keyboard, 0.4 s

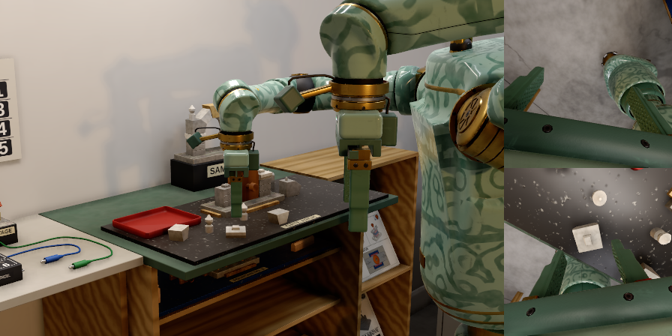R -32 396 1341, 0 100 0, -3 0 100, 60. L 124 239 808, 0 100 0, 8 0 100, 110. Base. Camera 468, 0 23 97, 100 0 0

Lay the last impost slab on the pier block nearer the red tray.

R> f33
